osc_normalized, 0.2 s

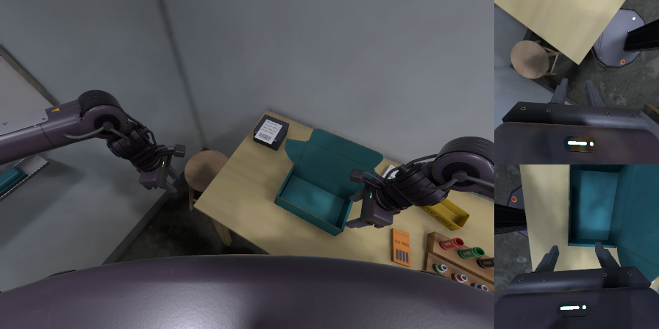R 312 -298 972, 8 15 -98, 92 -39 2, 71. L 400 223 972, 0 -16 -99, -100 -1 0, 34. Base. Head 0 58. Camera 123 -1 1525, 53 0 -85, 0 -100 0

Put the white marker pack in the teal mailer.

[-0.056, -0.148, 0.003, -0.001, -0.011, -0.219, -0.60, 0.003, 0.000, -0.001, 0.000, 0.000, 0.000, 0.37, 0.000, 0.000, 0.000, 0.000, 0.000]
